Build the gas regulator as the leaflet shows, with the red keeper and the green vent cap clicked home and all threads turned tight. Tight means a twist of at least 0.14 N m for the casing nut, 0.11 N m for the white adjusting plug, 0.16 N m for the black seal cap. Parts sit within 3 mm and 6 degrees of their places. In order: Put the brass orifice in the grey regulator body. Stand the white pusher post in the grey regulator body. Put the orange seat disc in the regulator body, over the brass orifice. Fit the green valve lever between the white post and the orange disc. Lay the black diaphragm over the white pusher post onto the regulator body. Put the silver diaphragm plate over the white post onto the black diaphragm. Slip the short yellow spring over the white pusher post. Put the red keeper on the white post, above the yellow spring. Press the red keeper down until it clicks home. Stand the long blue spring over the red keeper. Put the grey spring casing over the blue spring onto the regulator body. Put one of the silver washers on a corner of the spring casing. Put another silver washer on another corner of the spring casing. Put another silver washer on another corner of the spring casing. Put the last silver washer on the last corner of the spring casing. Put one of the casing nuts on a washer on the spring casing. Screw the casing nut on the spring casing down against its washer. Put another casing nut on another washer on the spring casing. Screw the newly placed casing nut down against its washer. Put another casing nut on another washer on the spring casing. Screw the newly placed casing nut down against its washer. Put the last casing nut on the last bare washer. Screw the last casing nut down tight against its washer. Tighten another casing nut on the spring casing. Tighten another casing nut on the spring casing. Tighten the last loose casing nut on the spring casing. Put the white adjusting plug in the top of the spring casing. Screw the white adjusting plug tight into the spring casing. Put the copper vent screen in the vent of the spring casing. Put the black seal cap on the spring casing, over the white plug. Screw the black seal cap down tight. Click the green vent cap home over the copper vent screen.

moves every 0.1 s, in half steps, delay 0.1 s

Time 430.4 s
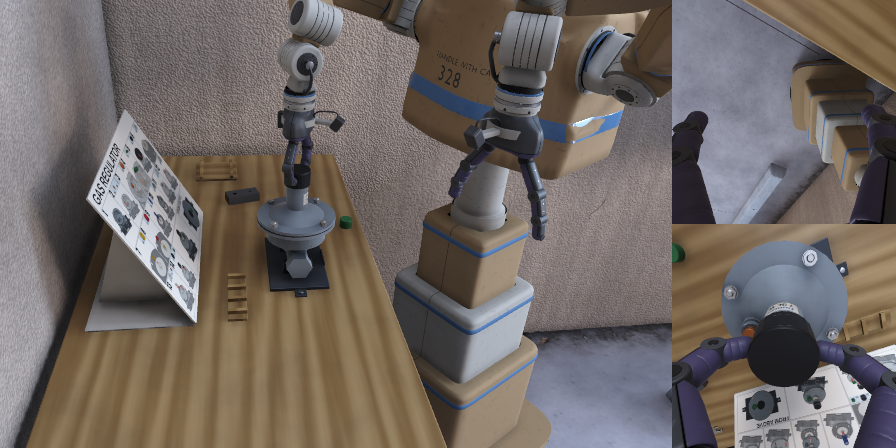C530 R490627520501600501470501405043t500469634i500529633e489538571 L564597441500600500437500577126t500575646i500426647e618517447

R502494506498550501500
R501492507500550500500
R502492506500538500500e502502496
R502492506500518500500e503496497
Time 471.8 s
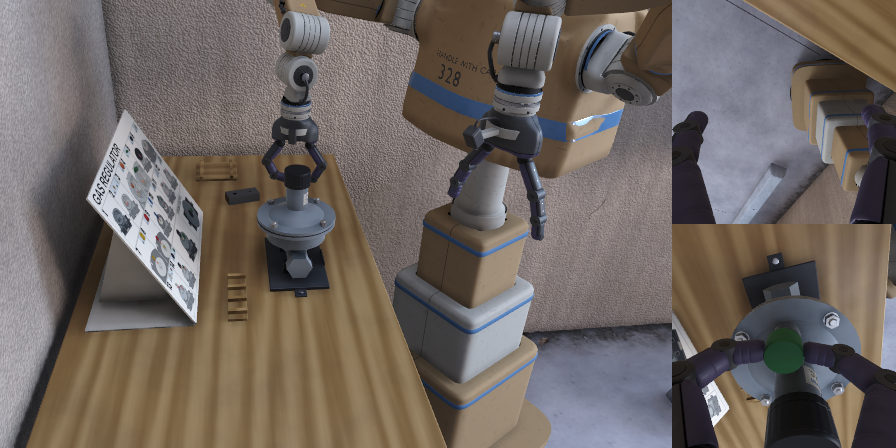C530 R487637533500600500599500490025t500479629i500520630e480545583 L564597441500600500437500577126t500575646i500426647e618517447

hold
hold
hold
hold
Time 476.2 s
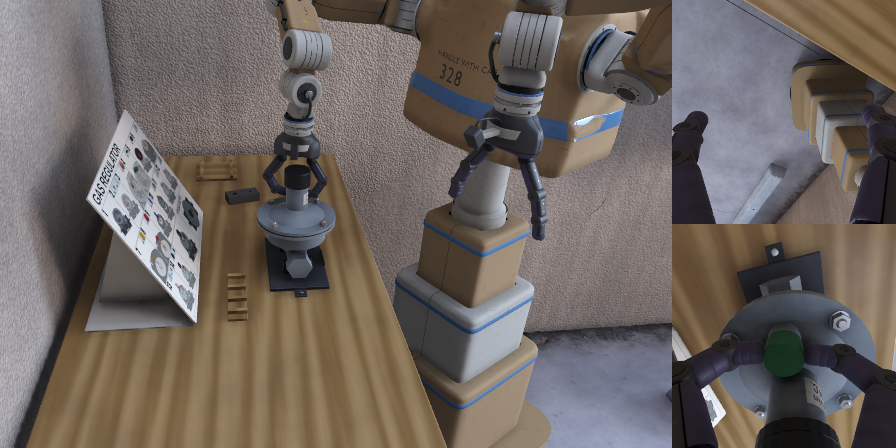C530 R488643531498600499599502490024t500480628i500520628e481550578 L564597441500600500436500577126t500575646i500426647e618517447

R503492503
R503494503t500523485i500466475
hold
hold
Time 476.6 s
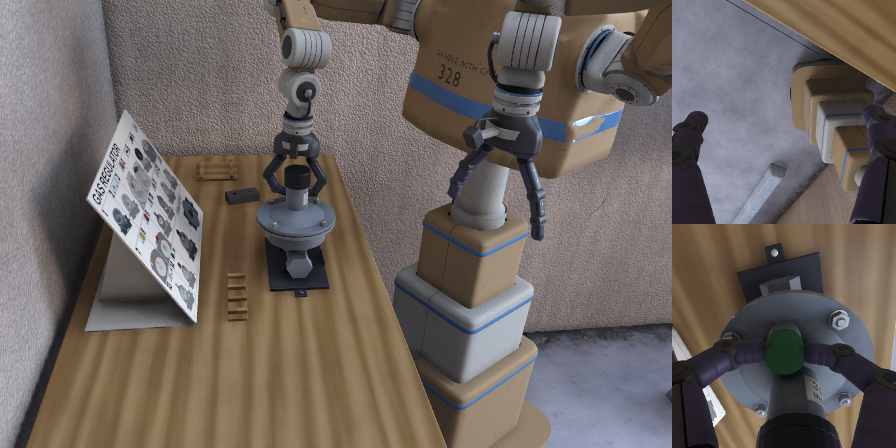C530 R488643531498600500599502490023t500480629i500520630e481549579 L564597441500600500437500577126t500575646i500426647e618517447

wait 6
R503494503t500513493i500480489
R503492503t500500499i500499500
Rt500498500i500502500
R503490503t500496500i500504500
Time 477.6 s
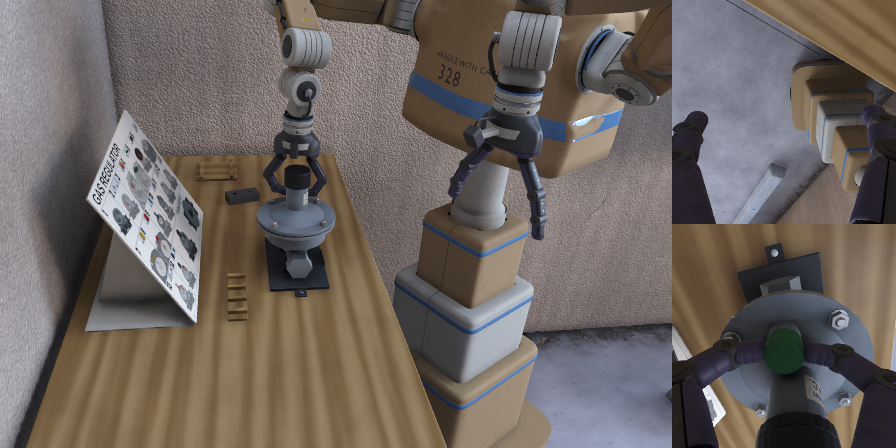C530 R488643531498600500599502490024t500480630i500520630e481549579 L564597441500600500437500577126t500575646i500426647e618517447

R501474504t500490500i500510499
R499454508t500486501i500512502
R492426528t500491502i500509502e500442531
R483406548t500497501e498426554
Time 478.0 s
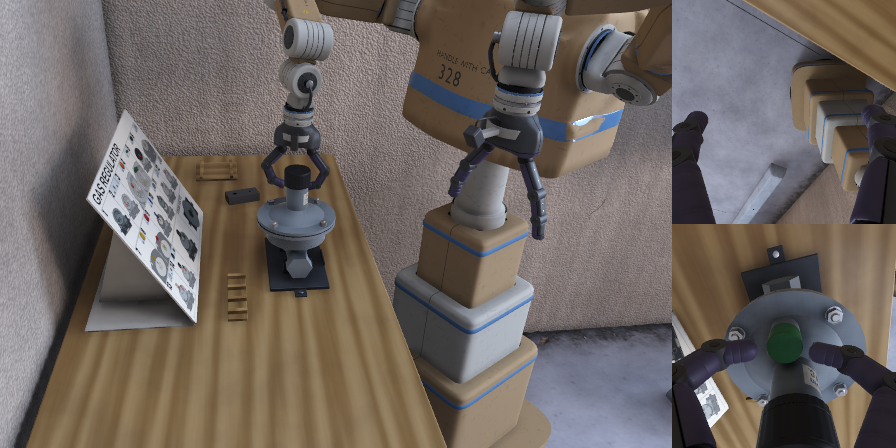C530 R488637532498600500599502490043t500469630i500529630e481546580 L564597441500600500436500577126t500575646i500426647e618517447

R476398562i500501500e504416567
R472406563t500501500e508426569
R478440548e506458550
R487478532
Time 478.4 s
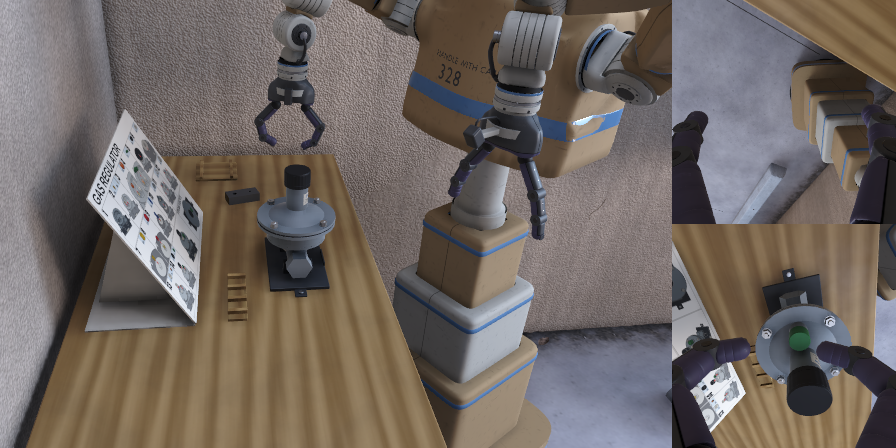C530 R483617543497600499599502490050t500466631i500533632e482529595 L564597441500600500436500577126t500575646i500426647e618517447

hold
hold
R501498502
hold
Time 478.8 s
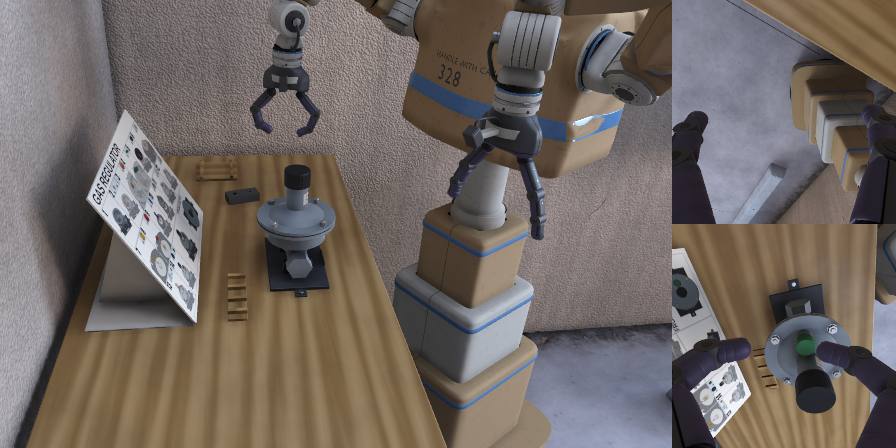C530 R481615546498600500599502490050t500466632i500533632e482527598 L564597441500600500436500577126t500575646i500426647e618517447

hold
hold
hold
hold
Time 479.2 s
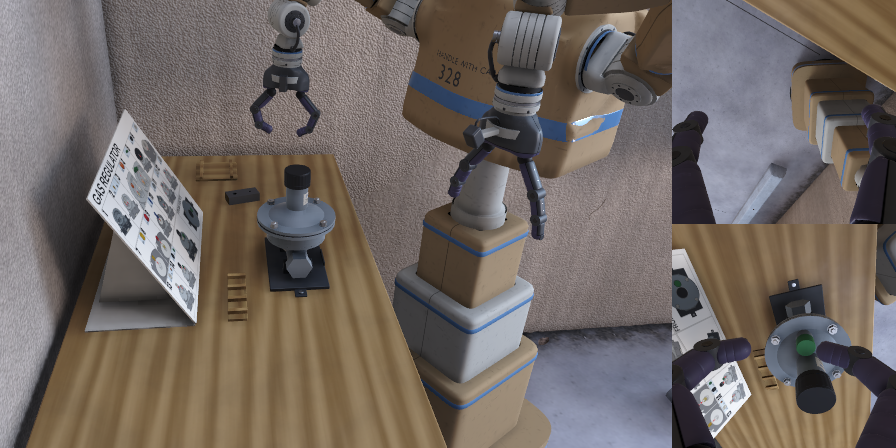C530 R481615547498600500599502490050t500466632i500533632e482527598 L564597441500600500437500577126t500575646i500426647e618517447

hold
hold
hold
hold
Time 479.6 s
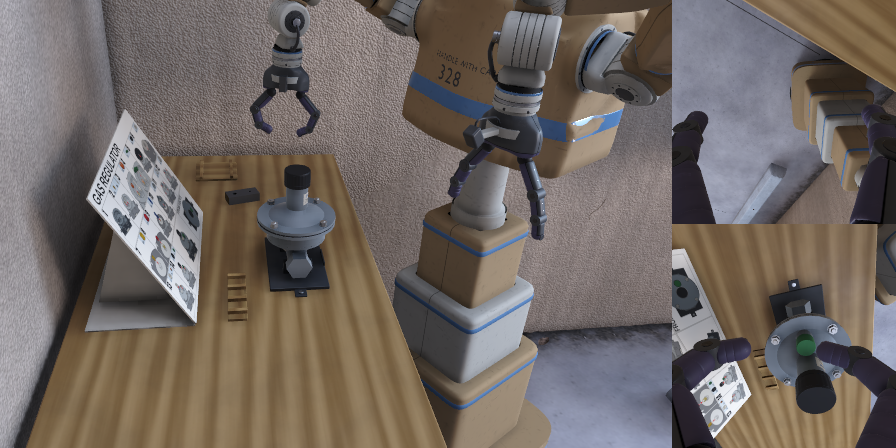C530 R481615546498600500599502490050t500466632i500533632e482527598 L564597441500600500436500577126t500575646i500426647e618517447

done
